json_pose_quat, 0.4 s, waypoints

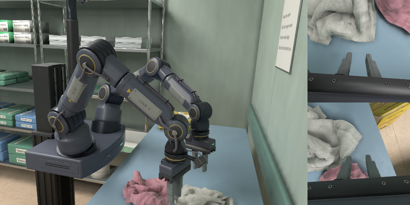R 516 -324 937, 2 -1 -100, -37 -93 0, 30. L 573 -95 929, 7 -4 -100, -88 47 -8, 31. Base. Camera 628 -1029 1409, -25 94 -24, 96 27 3
{"right": {"position": [0.516, -0.324, 0.937], "rotation": [0.001, 0.982, -0.189, 0.011], "gripper": 0.030}, "left": {"position": [0.573, -0.095, 0.929], "rotation": [0.019, -0.513, 0.858, -0.036], "gripper": 0.031}, "base": [0.000, 0.000, 0.000]}

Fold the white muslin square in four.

{"right": {"position": [0.528, -0.333, 0.923], "rotation": [-0.001, 0.970, -0.244, 0.005]}, "left": {"position": [0.554, -0.098, 0.916], "rotation": [0.011, -0.382, 0.924, -0.016]}}
